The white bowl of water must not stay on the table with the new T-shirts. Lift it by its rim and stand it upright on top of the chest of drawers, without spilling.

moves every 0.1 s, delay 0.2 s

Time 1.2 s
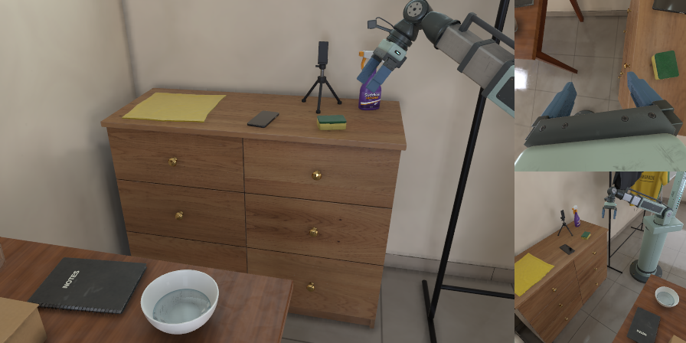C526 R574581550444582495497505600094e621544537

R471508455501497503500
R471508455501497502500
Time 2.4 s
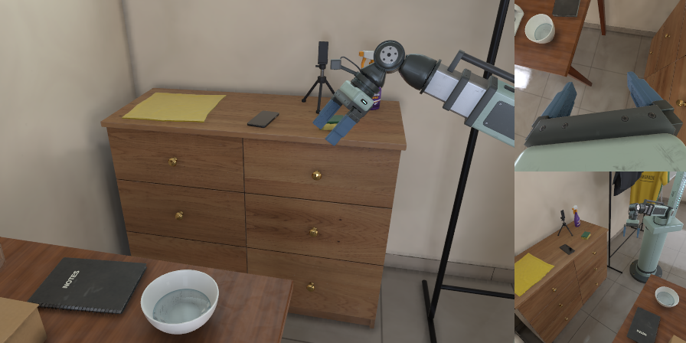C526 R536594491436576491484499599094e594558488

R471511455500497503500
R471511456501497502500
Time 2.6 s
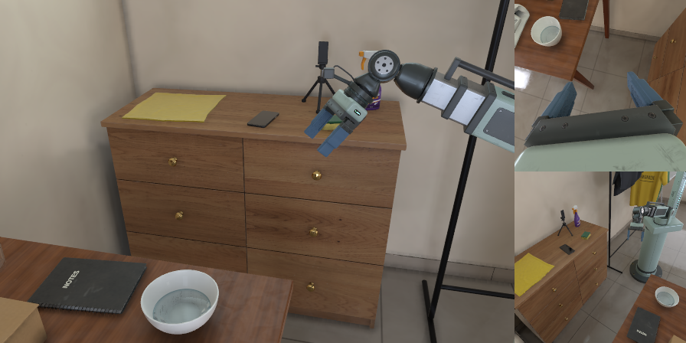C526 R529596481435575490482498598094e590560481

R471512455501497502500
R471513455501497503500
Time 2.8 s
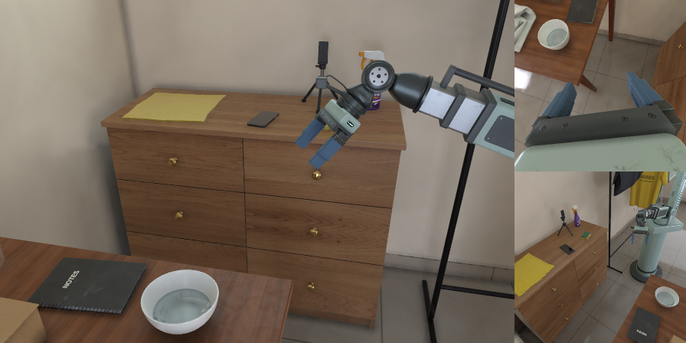C526 R522599470434574488480497598094e583564470

R471513455501497503500
R471513455500497503500
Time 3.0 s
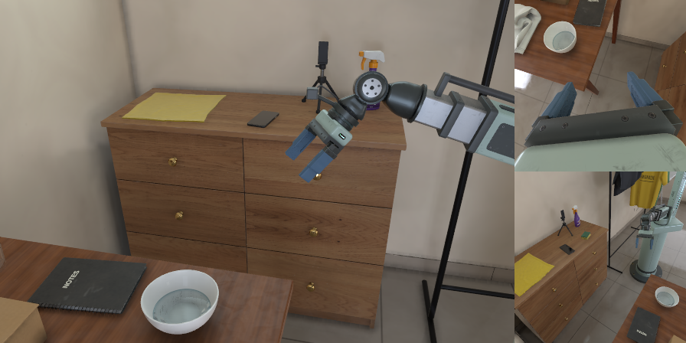C526 R517601462433573488478496598094e580565466

R472513457500497502500
R472514457501497502500
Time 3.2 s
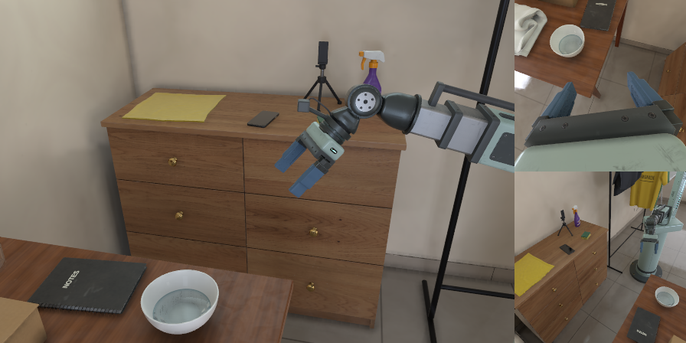C526 R509605450431571487476495597094e573570454

R471515456501497502486
R471515456501497503500
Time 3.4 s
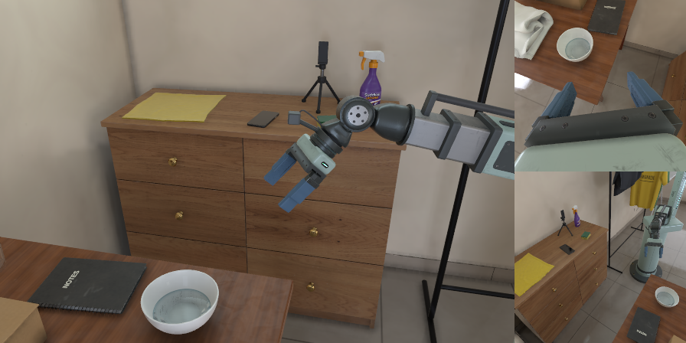C526 R503608441431571486474494596094e567573447

R471516457500497503472
R472516458500497502500
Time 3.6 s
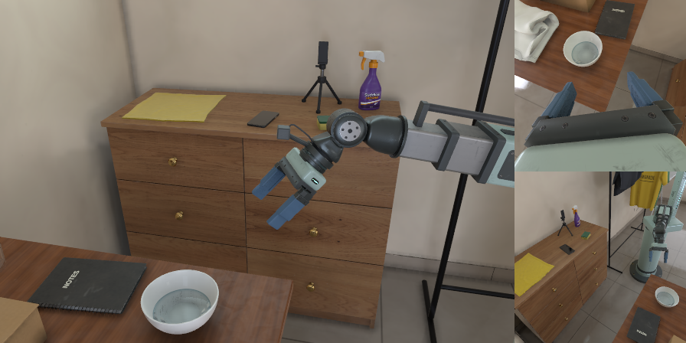C526 R498610433430570485472493596094e564574443

R471517457501497502460
R470518458501497503460
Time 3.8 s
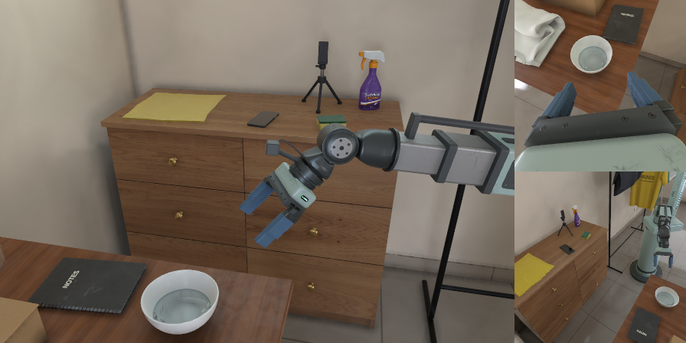C526 R492614424429568484471492595094e559578436

R470520458501497503460
R471521462501497502500
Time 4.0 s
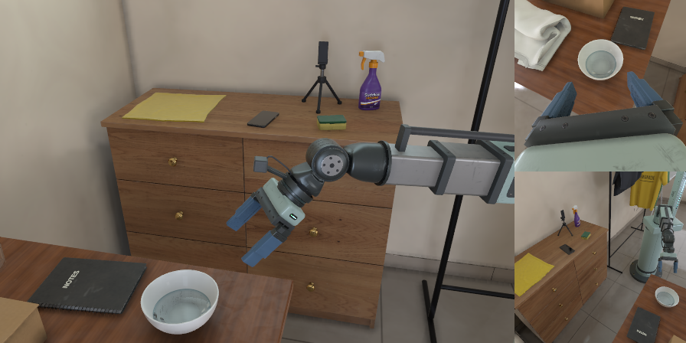C526 R484619413428567483468490594094e550583425

R472523465500497502500
R478521474500498502466
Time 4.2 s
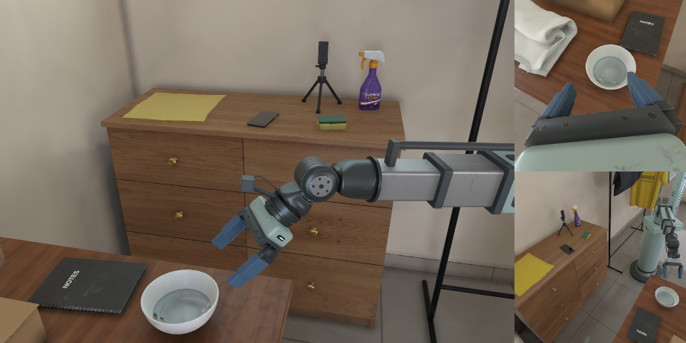C526 R479622406427566482467489594090e547585421

R485517485
R492509494500499501500
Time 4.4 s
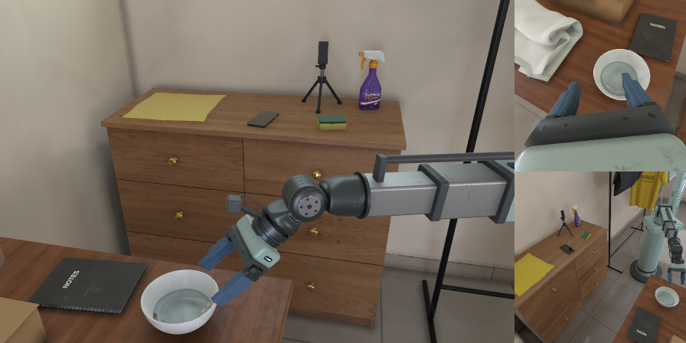C526 R472628398426565481465488593067e539592413

R497504498
hold
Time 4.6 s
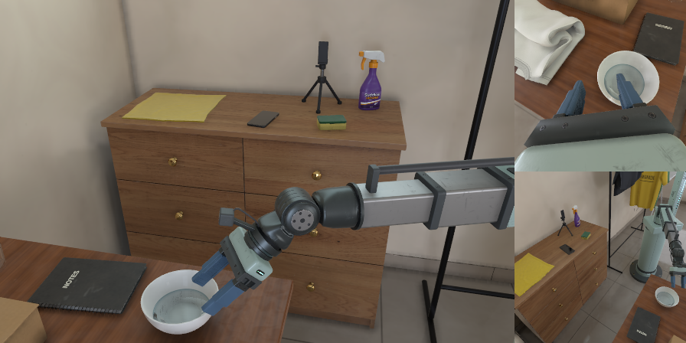C526 R470630396426564480465488593051e538594412

hold
R500501500
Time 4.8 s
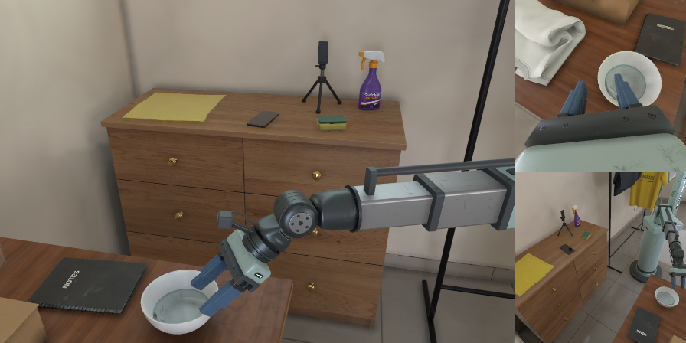C526 R470631396426564480465488593051e538595412

R498504500
R495508498
R489516497
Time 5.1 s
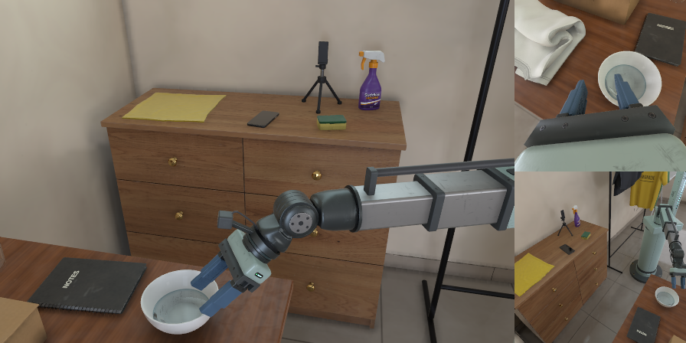C526 R470631396426564480465488593051e537595412

R485523495500500500488
R484526495
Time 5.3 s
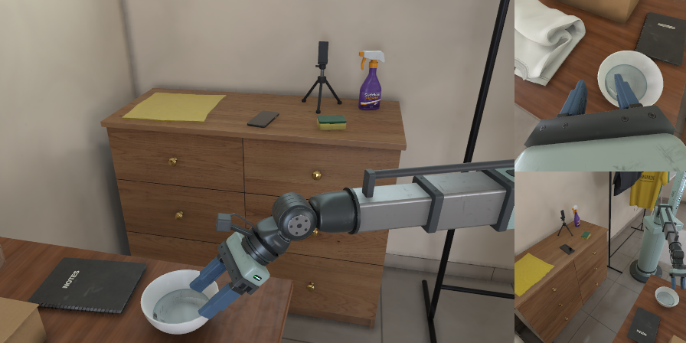C526 R469633396426564480465488593051e535598411

R485526495500500500481
R488520497
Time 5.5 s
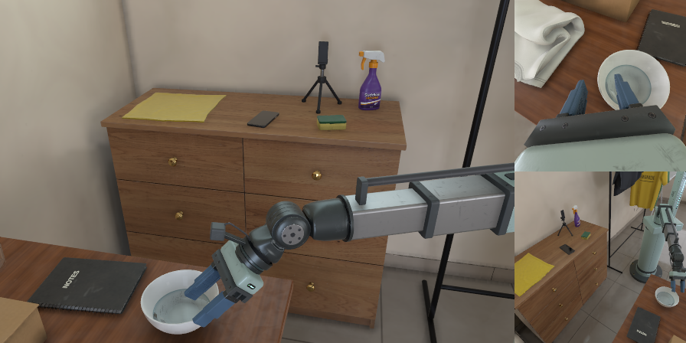C526 R465639395426564480464488593051e532603410

R492513498
R497505499
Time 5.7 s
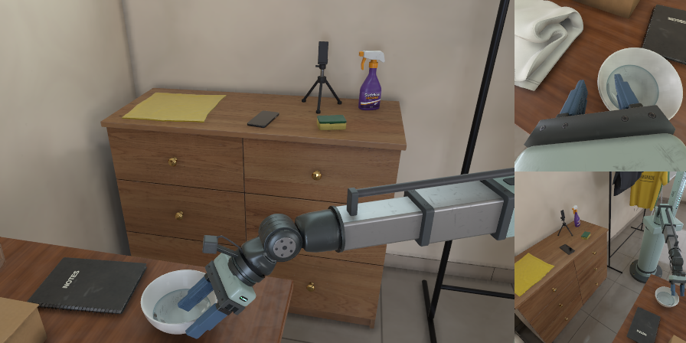C526 R462644394426564480464488593049e529607409

hold
R500500500500500500468
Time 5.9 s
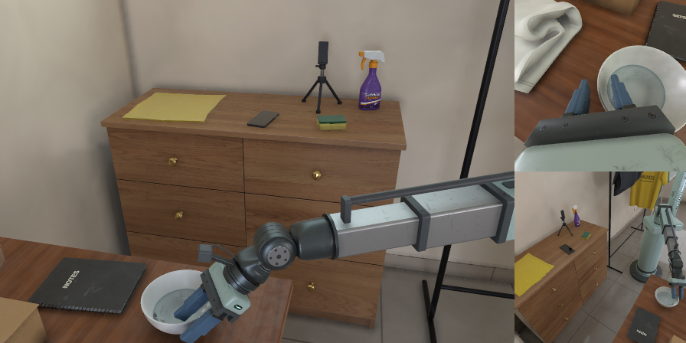C526 R461646393426564480465488593032e528608409

hold
hold
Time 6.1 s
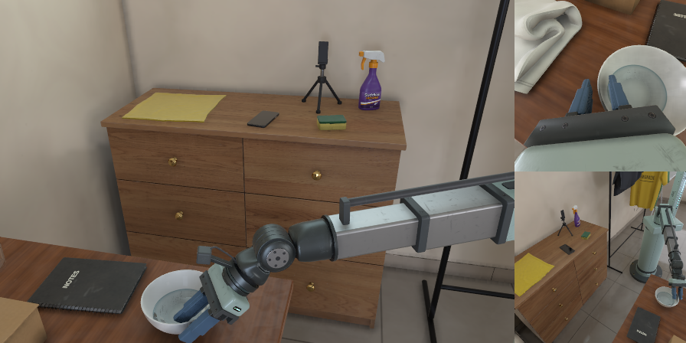C526 R461646393426564480465488593032e528608409

hold
hold
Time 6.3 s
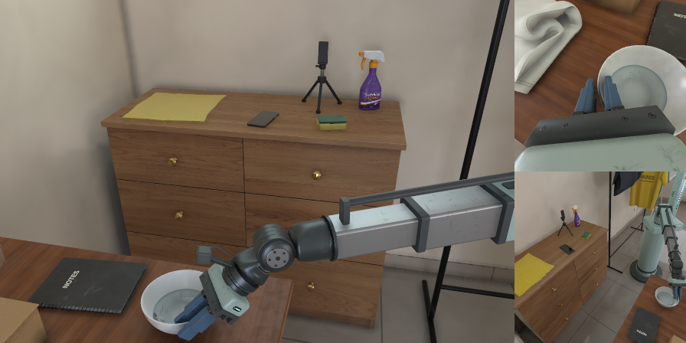C526 R461646393426564480465488593013e528608409

hold
hold
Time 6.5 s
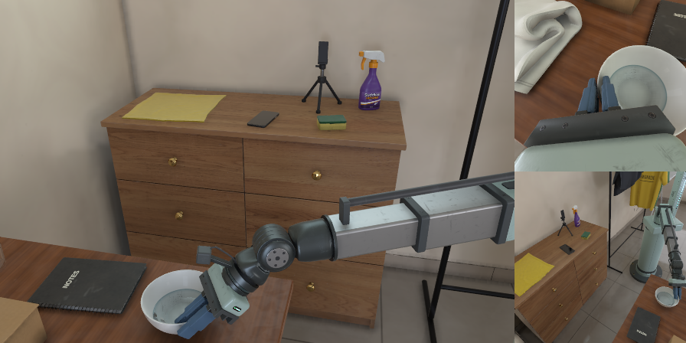C526 R461646393426564480464488593012e528608409

hold
R500497500
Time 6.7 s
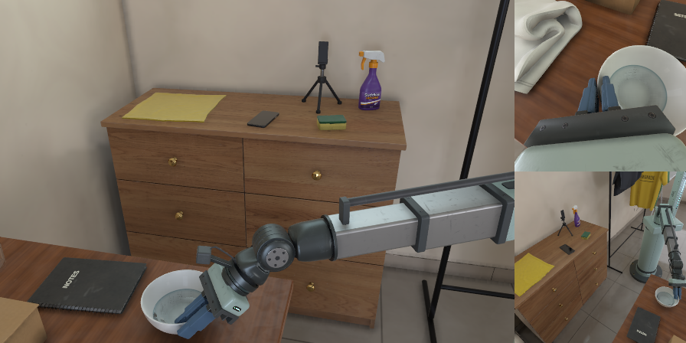C526 R461646393426564480464488593012e528608409

R500492500
R500484500
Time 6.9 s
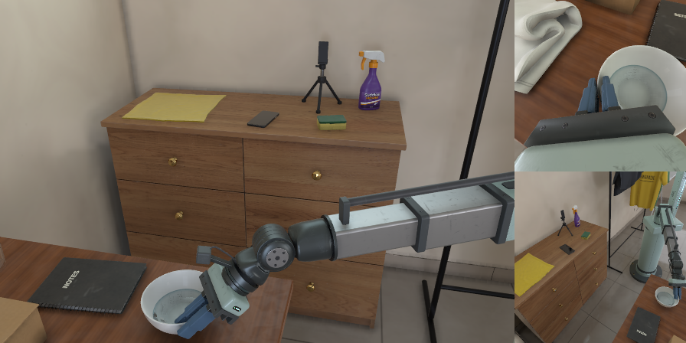C526 R461646393426564480464488593012e528608409

R500477501
R501473501
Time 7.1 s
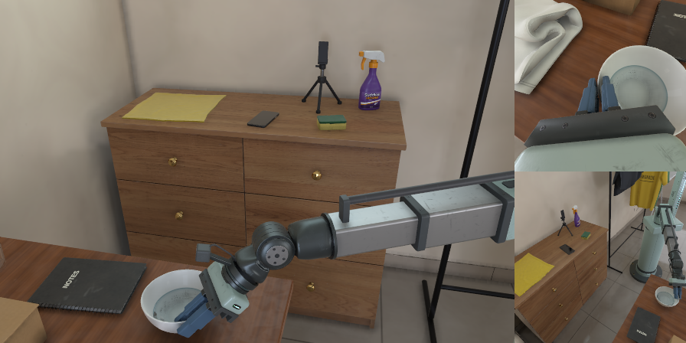C526 R461643393426564479464489593012e528605409

R501474500
R500481500
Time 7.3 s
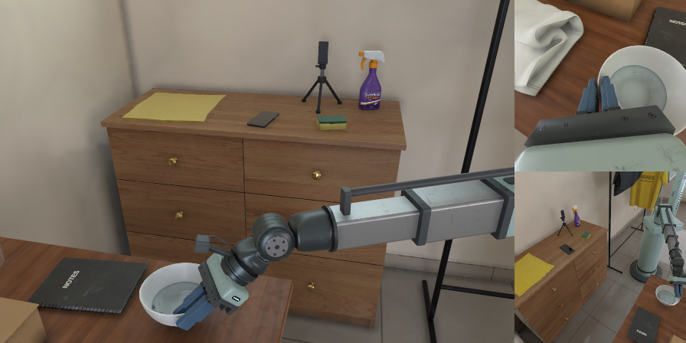C526 R461638393426565479464489593012e528601409

R500489500
R500494501
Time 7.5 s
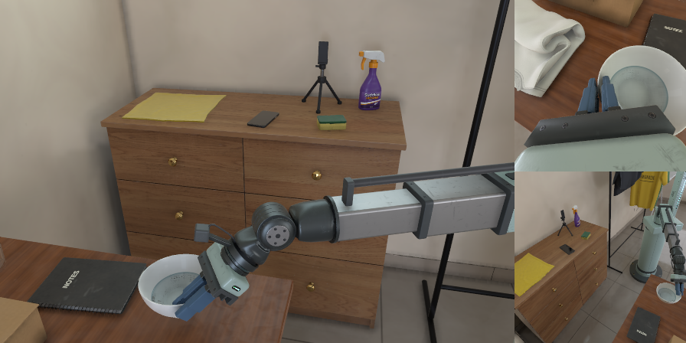C526 R461634393426564479464489593012e528597409

R500497500502500501500
hold
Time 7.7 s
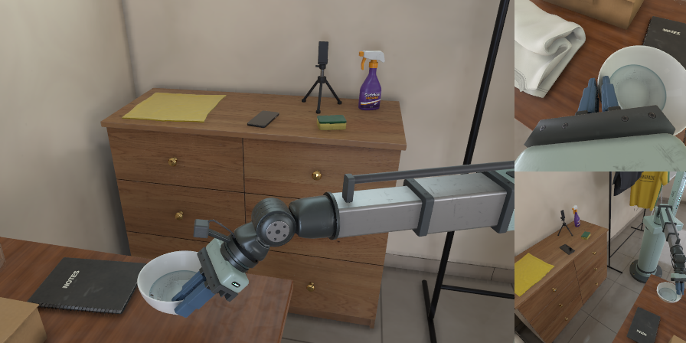C526 R461633393426564479464489593012e528596409

hold
R500498505
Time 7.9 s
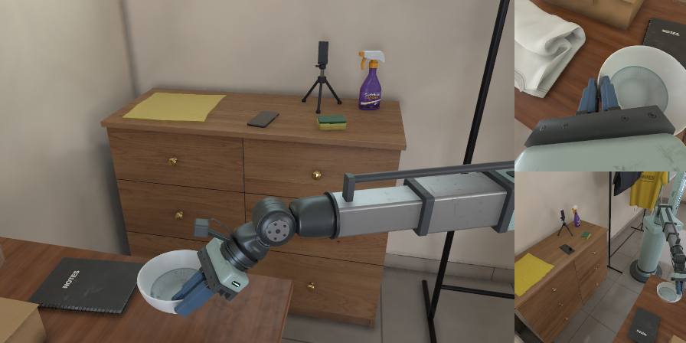C526 R461633393426564480464488593012e528596409

R501497510501501500500
R501494518501502500500
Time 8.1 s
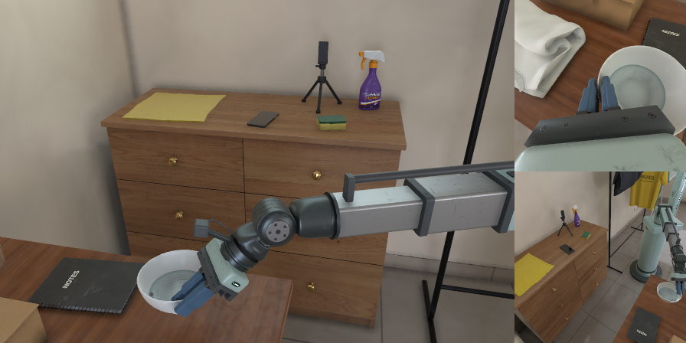C526 R461632394426564480465488593012e528596410

R501492525502503501500
R502491535502504501500
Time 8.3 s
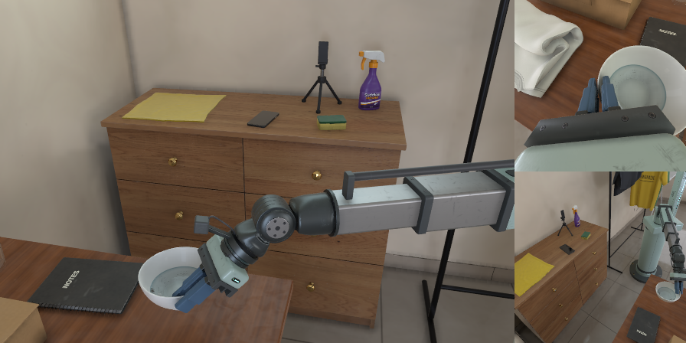C526 R461632396426565481465488593012e528596411

R503490543501505501500
R503488550501506501500
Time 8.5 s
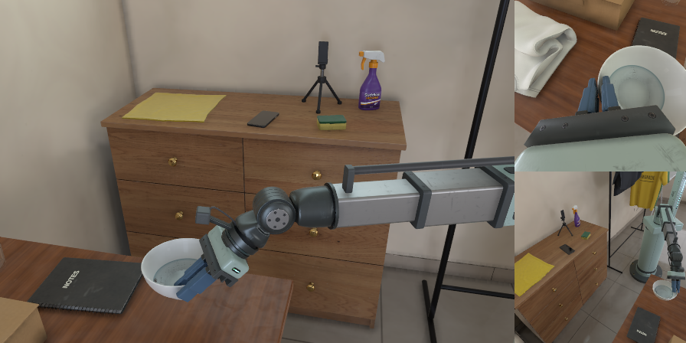C526 R461630404425564484469487594012e529594417

R502487552502507500500
R502486554503507500500
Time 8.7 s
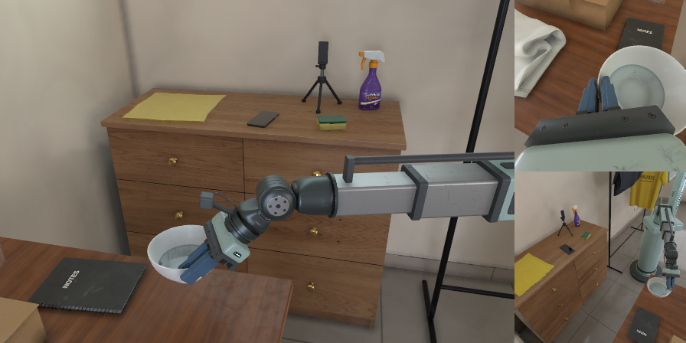C526 R462628415424564487473487595012e530592425

R502485555502507501500
R503486555502507501500
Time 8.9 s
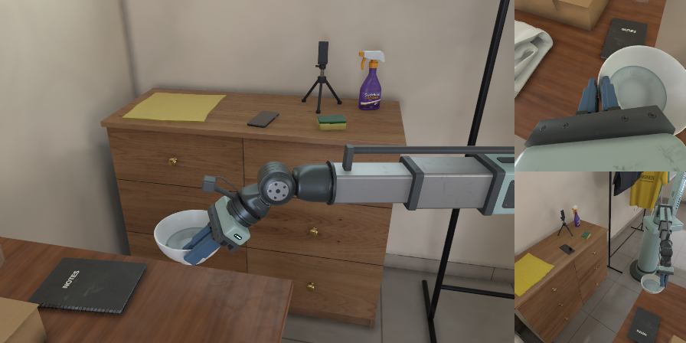C526 R462625427424565492478486597012e531589432

R503486555502507501500
R503486555503507501500
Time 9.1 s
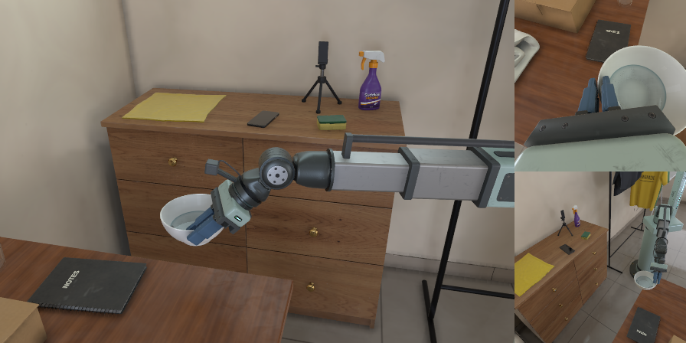C526 R463623435424564495481486597012e531588436

R503486555503507500500
R503487553502507500500
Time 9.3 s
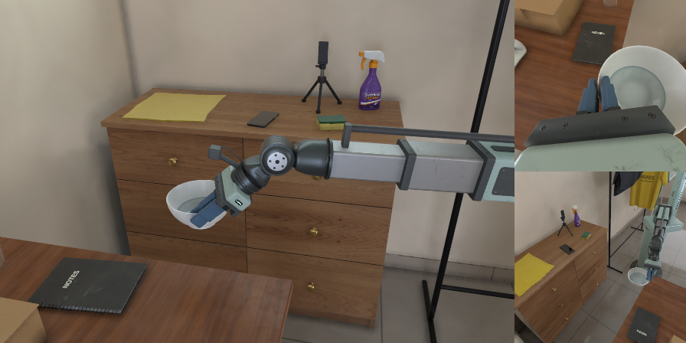C526 R463619451423564500488485598012e532585449

R503487555502507500500
R503489555502507501500
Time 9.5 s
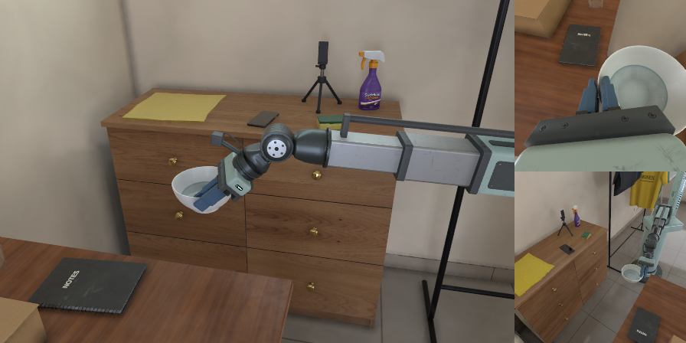C526 R464617459424564504492484598012e532583452

R503490556502507501500
R503492555502506500500
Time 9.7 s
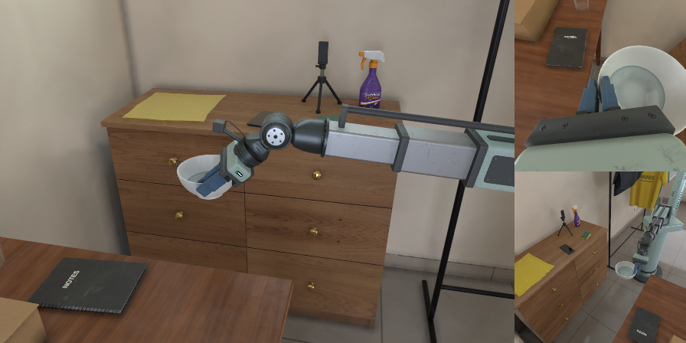C526 R464615471424564508497484599012e533581460

R503493555501507500500
R503495556501507500500
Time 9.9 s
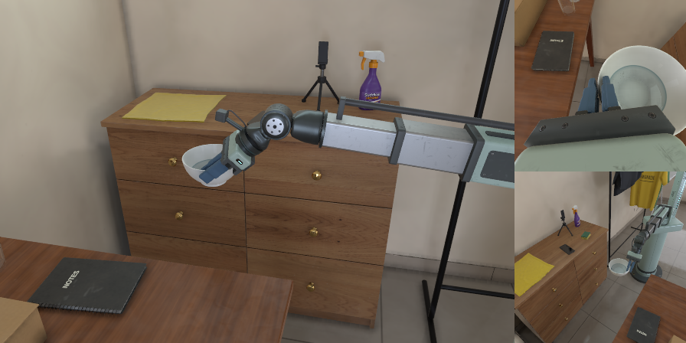C526 R465613483424564512502483599012e533580469

R503497556501507500500
R503498556502507500500
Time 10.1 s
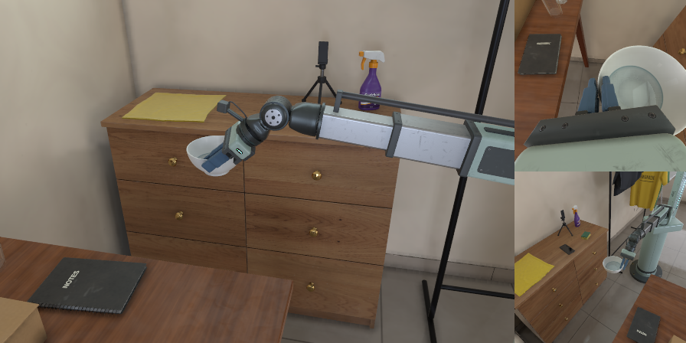C526 R465612495425564516507484598012e533578477

R503498556502507500500
R503499555501506500500
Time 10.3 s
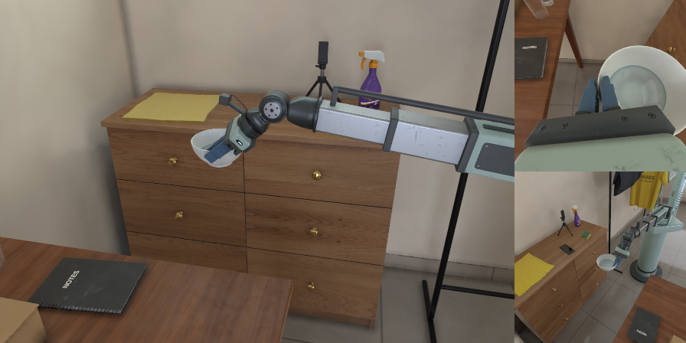C526 R466612510426564521513483598012e532578491

R504499557501506500500
R504499556501507500500
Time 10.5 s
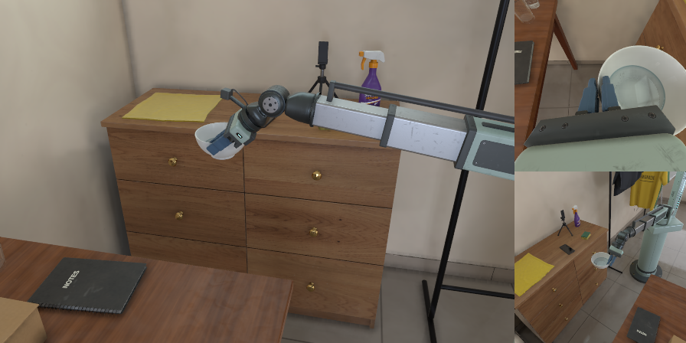C526 R467611519427564523516483597012e532578494

R504498555501507500500
R503499556502506500500
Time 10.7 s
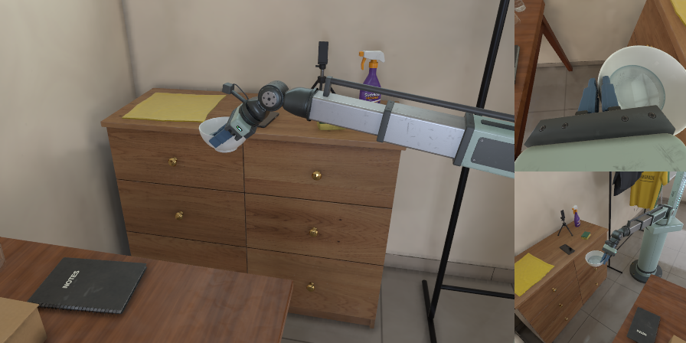C526 R467612534428564527522484596012e531578508

R503499555502506500500
R504499556501506500500
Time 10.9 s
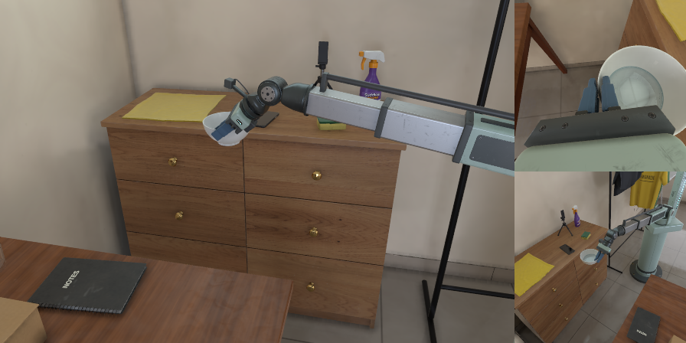C526 R468612546429564530526484595012e531578518

R504498556501506500500
R504498554501506500500
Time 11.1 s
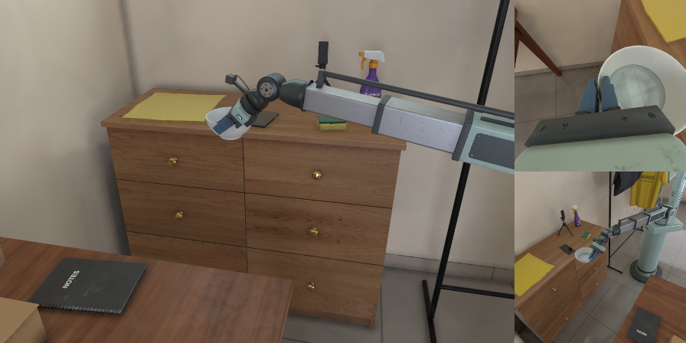C526 R469612558431564534531484594012e530578527

R504498556501506500500
R504498556502505500500
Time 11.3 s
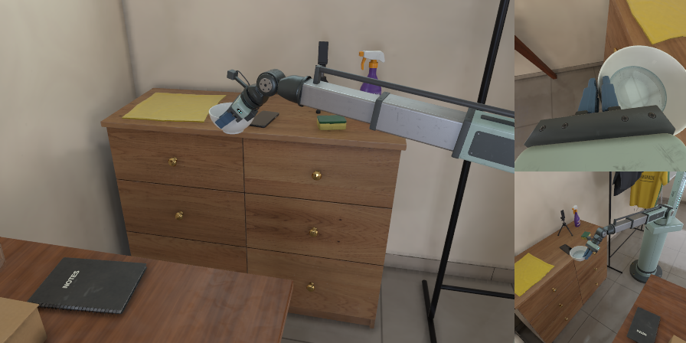C526 R469612567432564536534484593012e530578532

R503499556502505499500
R503499555501505499500
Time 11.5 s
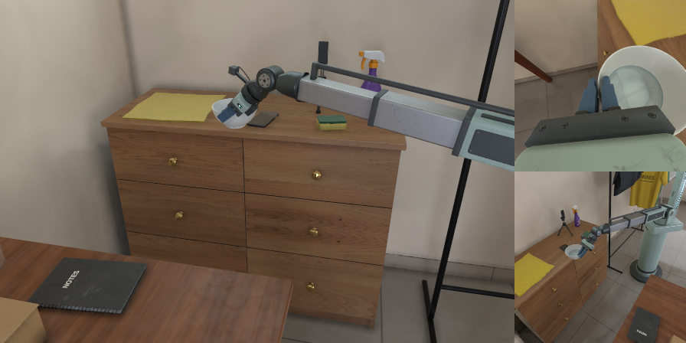C526 R470611582434564539538484591012e529578546

R503499555501505500500
R504498555501505500500
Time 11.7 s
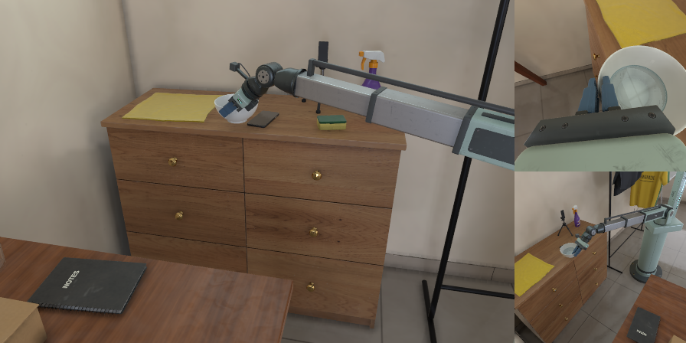C526 R470612591435564541541484590012e528578551

R504498554501505500500
R504499556501505500500
